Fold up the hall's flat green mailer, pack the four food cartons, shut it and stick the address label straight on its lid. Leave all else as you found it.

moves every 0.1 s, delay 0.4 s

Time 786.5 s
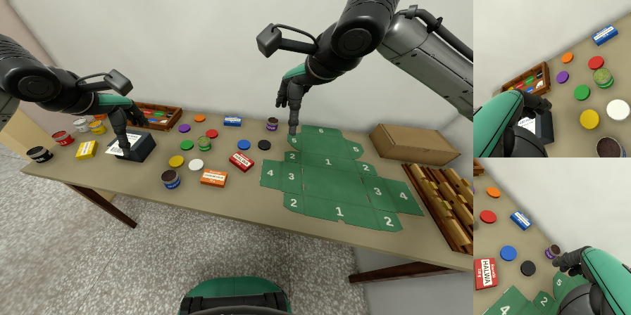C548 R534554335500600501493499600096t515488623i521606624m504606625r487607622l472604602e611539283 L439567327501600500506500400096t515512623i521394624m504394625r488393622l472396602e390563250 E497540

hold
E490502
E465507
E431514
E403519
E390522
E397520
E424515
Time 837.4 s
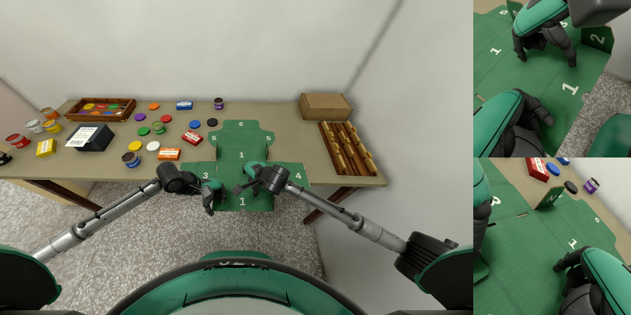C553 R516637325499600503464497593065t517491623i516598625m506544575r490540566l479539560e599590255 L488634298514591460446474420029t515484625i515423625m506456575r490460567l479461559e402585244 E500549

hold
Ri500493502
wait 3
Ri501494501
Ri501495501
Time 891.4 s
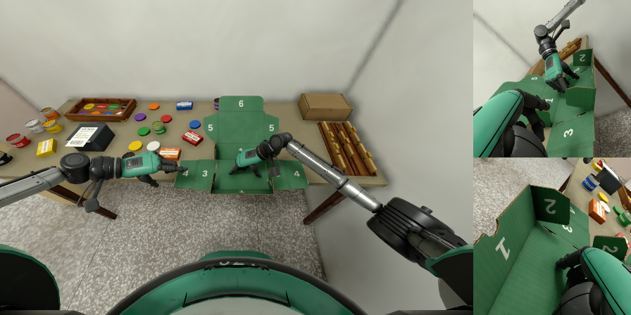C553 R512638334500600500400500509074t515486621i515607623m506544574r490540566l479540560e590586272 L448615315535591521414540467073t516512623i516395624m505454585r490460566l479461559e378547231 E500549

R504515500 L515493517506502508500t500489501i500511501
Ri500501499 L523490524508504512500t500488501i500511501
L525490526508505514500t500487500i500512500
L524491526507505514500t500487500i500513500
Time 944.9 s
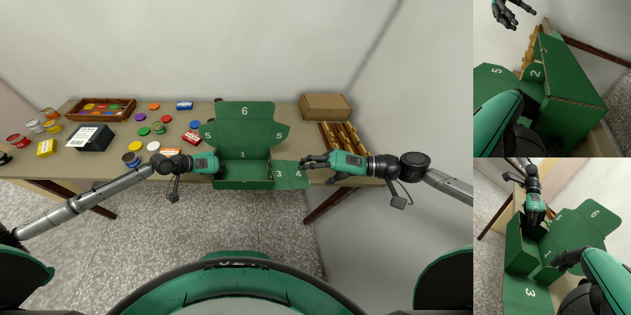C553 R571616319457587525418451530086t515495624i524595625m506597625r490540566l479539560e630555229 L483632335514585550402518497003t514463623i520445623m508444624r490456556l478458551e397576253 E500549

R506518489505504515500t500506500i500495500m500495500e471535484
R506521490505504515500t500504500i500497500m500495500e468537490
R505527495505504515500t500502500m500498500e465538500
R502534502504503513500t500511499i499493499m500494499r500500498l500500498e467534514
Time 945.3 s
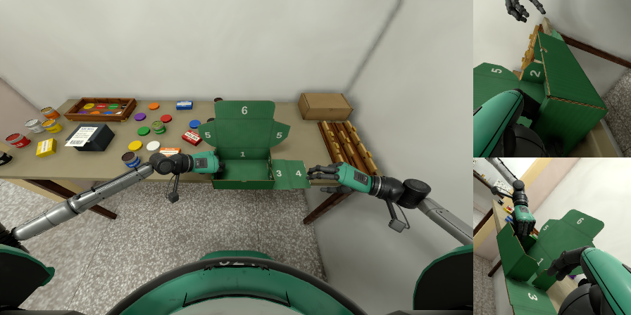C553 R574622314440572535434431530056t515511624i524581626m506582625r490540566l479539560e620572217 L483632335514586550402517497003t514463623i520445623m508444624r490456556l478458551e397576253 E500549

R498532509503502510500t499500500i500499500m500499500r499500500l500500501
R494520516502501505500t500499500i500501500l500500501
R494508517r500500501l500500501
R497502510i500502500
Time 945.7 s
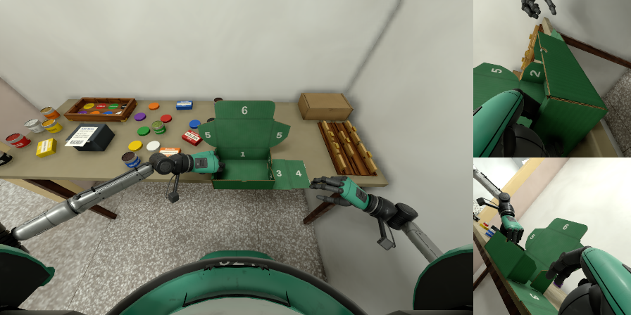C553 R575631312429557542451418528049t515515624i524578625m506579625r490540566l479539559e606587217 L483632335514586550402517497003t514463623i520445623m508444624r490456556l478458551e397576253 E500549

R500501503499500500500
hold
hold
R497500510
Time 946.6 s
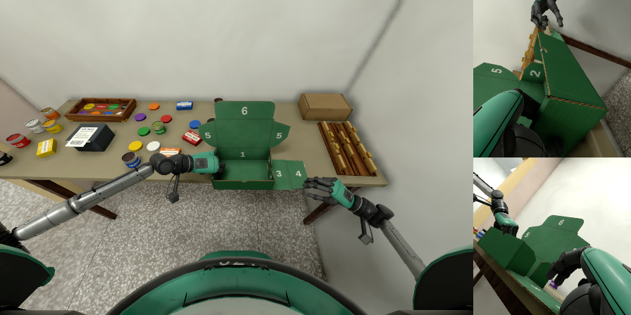C553 R572636320426552543455415527050t515514624i524579625m506579625r490540566l479539560e601593227 L483632335514586550402517497003t514463623i520445623m508444624r490456556l478458551e397576253 E500549

R484461507496495494500
R479462507496494493500t500501500
R474466508496494493500t500502500
R471469509496494493500t500503500
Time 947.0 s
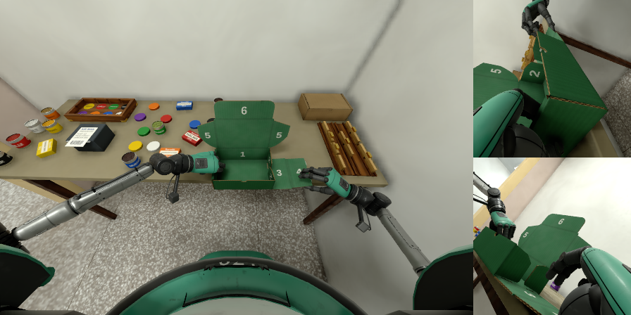C553 R568627325428557539450418527051t515513624i524579625m506579625r490540566l479539560e606589226 L483632335514586550402518497003t515463623i520445623m508444624r490456556l478458551e397576253 E500549

R467474509496494492500e516484518
R464479509497494491500t500504500e514485523
R461486507497494491500e509488526
R459491504497494491500
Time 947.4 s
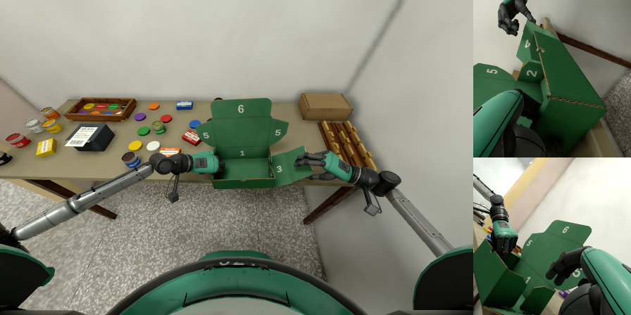C553 R556610327432568528438427527052t515512624i524579625m506579625r490540566l479539560e614582229 L483632335514586550402518497003t515463623i520445623m508444624r490456556l478458551e397576253 E500549

R458496503497494490500
R457502502497494490500
R459509501497493489500
R463514501497492489500
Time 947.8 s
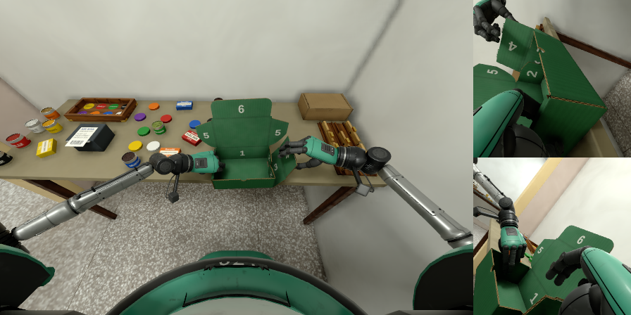C553 R540604329441578519426438524050t515514624i524579625m506579625r490540566l479539560e618577240 L483632335514586550402518497003t515463623i520445623m508444624r490456556l478458551e397576253 E500549

R477511501498495493500t501505500
R491505501t501505500
Rt501504500
hold
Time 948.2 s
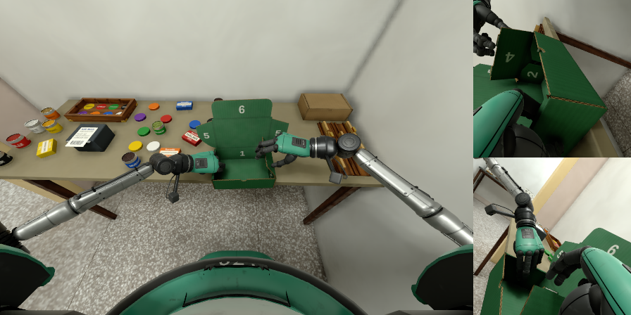C553 R525606328452587511415450519052t514512624i524579625m506579625r490540566l479539560e613578253 L483632335514586550402518497003t515463623i520445623m508444624r490456556l478458551e397576253 E500549

R503500501
R519495503
R538489504499499500500t501501500
R548486505499498500500t501499500
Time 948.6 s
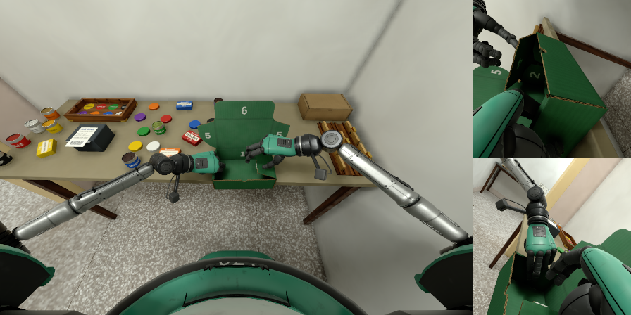C553 R521608328455589509413454517049t514515624i524579625m506579625r490540566l479539560e612579255 L483632335514586550402517497003t515463623i520445623m508444624r490456556l478458551e397576253 E500549

R550487505499498500500t501498500e517481492
R550490505500497499500t500498500
R550494505500496499500
R550501505499495500500t499499500
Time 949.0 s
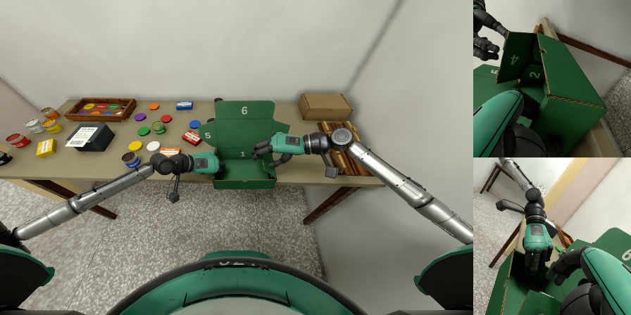C553 R532605329455589508413454516047t515517624i524579625m506579625r490540566l479539560e617574252 L483632335514586550402517497003t515463623i520445623m508444624r490456556l478458551e397576253 E500549

R551507504499494501500
R551511504500493501500
R547512504500493500500t500499500
R529508503499495500500
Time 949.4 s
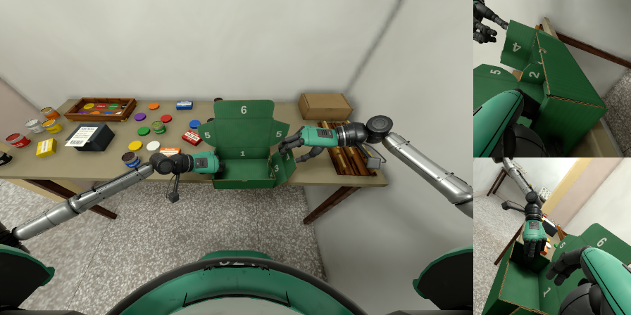C553 R553601330455589506412455512049t516515624i524579625m506579625r490540566l479539560e622568249 L483632335514586550402518497003t515463623i520445623m508444624r490456556l478458551e397576253 E500549

R510503502
R501501502
hold
R500504502
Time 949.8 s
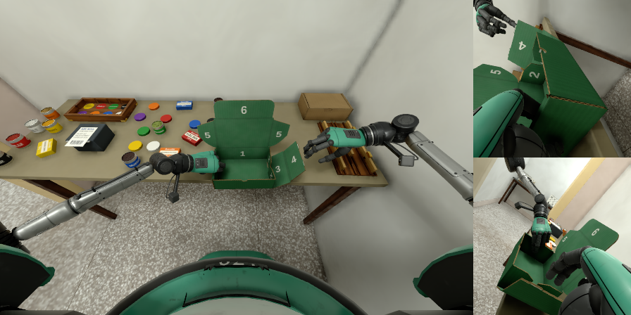C553 R574605332453588502412453504050t515515624i524579625m506579625r490540566l479539560e621568252 L483632335514586550402517497003t515463623i520445623m508444624r490456556l478458551e397576253 E500549

R502522505500498501500e493506508
R502538507500496501500
R494536507500496501500
R485524505500497500500
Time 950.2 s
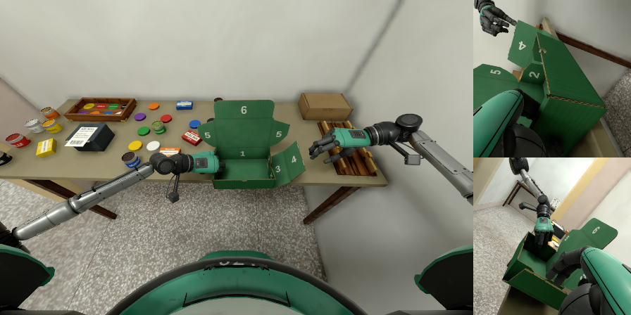C553 R574605332454589501411454504050t515514624i524579625m506579625r490540566l479539560e621568252 L483632335514586550402518497003t515463623i520445623m508444624r490456556l478458551e397576253 E500549

R476508503501498500500
R470496501502500500500
R467492499504502501500
R466491499506504501500
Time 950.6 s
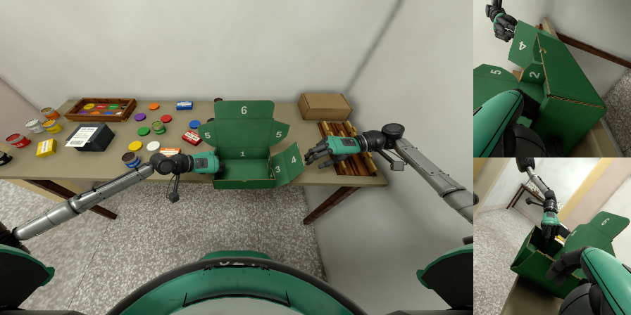C553 R572618334452588499412452499050t515514624i524579625m506579625r490540566l479539560e615574258 L483632335514586550402517497003t515463623i520445623m508444624r490456556l478458551e397576253 E500549

R467492499508505502500
R468494499509505502500e503503485
R471498502509505502500
R473502504509504501500
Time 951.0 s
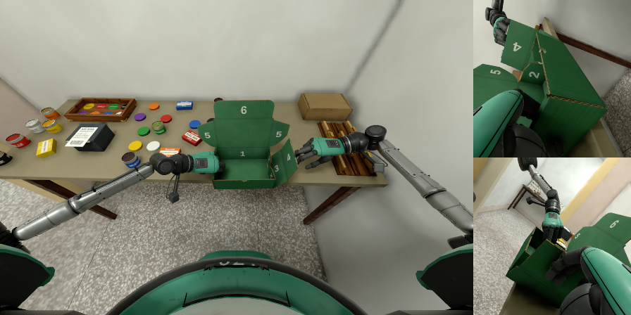C553 R558617334452587505413452498050t515514624i524579625m506579625r490540566l479539560e614576255 L483632335514586550402518497003t515463623i520445623m508444624r490456556l478458551e397576253 E500549

R474506506508504499500
R476509506507503498500
R478510506507503497500
R480511505506502494500
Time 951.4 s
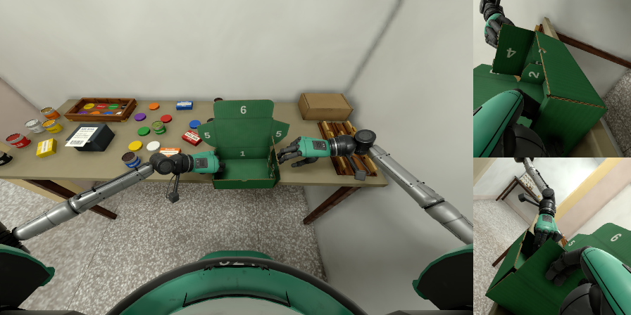C553 R547615334450585518413450498050t515514624i524579625m506579625r490540566l479539560e614579250 L483632335514586550402518497003t515463623i520445623m508444624r490456556l478458551e397576253 E500549

R484512504506502491500i500503501
R487513503506502489500
R491514501506501486500i500502500
R493514500505501484500
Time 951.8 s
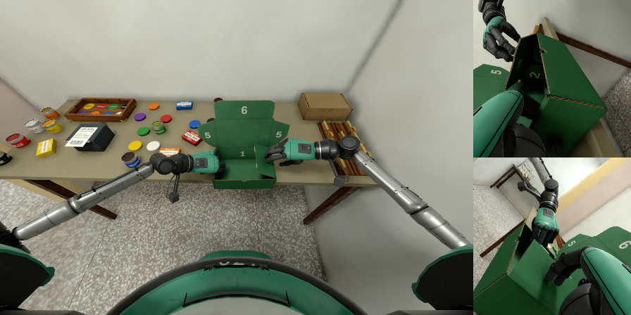C553 R537618336454584529412453497049t515514624i523578625m506579625r490540566l479539560e611582250 L483632335514586550402517497003t515463623i520445623m508444624r490456556l478458551e397576253 E500549

R494514500505501483500i501500500
R495514500505501482500i501499500
R496515500505501482500t501505500m500498500r500500499
R496514500505501484500t501509499i500496499m500496499r500500498l500500498
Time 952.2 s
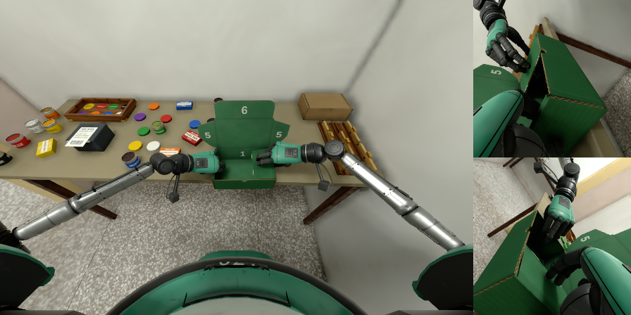C553 R532624337474588538404473495053t515513624i523581625m506579625r490540566l479539560e612581252 L483632335514586550402517497003t515463623i520445623m508444624r490456556l478458551e397576253 E500549

R497509501503501490500r500500497e497500506
Rt501511499m500497499r500500497l501500497
Rt502512499r500500497
Rt502509500i500499501r500500497l501501497
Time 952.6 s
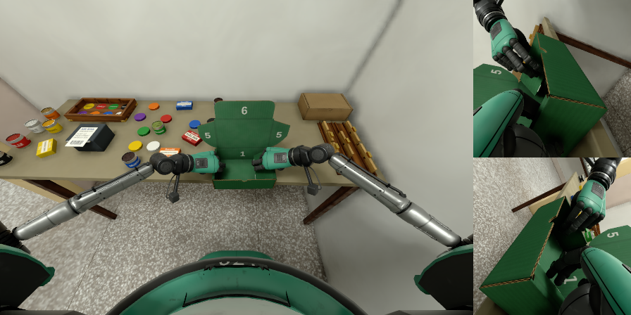C553 R531630337497589546400499496052t514512624i524580625m506577625r490540566l479539559e611580255 L483632335514586550402517497003t515463623i520445623m508444624r490456556l478458551e397576253 E500549

Rt502511499i499498500r500500497
R499502502500499499500t503515499i499496500m500498500r500501498
R500502502500499498500t503518498i499494500m500496500
R501502501499500497500t503519497i500493499m500495499
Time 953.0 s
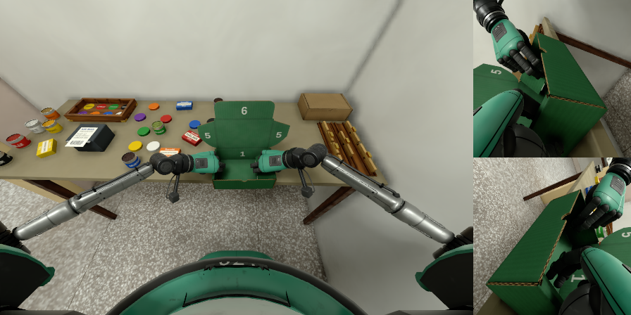C553 R531630337500588547400502496049t514513624i524579625m506575624r490540562l479539556e610580256 L483632335514586550402517497003t515463623i520445623m508444624r490456556l478458551e397576253 E500549

R501502501499500498500t502519497i500493499m500496499
R500501501500500498500t502520497i500492499m500495499
R500501501500500498500t502520496i500492499m500495499
R500501501499499498500t502521496i499492499m500494499
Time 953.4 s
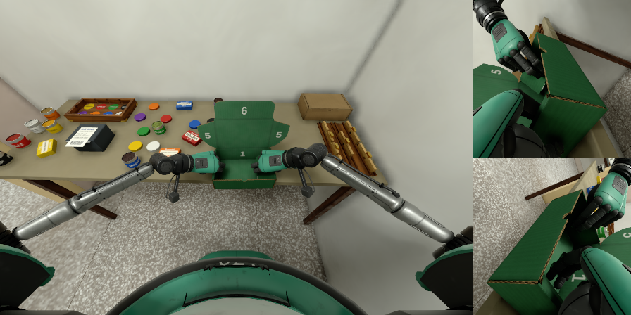C553 R532631337503588547400506496042t515517624i523576625m506571624r490541560l479540555e610580256 L483632335514586550402517497003t515463623i520445623m508444624r490456556l478458551e397576253 E500549

R500501501499499498500t503522495i499492499m500494499
R500500501500500498500t503522495i499492499m500494499
R499500501500500498500t503523494i500493499m500494499
R499501501500500498500t503524493i500493498m500494498r499501500
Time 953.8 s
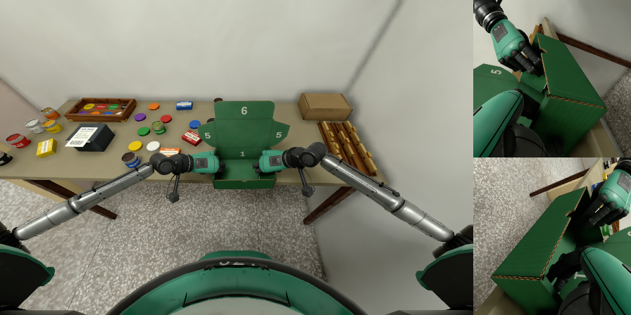C553 R533631337506588547400509496033t514522624i523571625m506567623r490541560l479540555e610579257 L483632335514586550402517497003t515463623i520445623m508444624r490456556l478458551e397576253 E500549

R499500501500500498500t503524492i500493498m500494498r499501499l500500499
R499500500499499498500t502525492i499492499m500493498
R500501501499499498500t502526491i499492498m499491497
R501501501499500497500i499491498
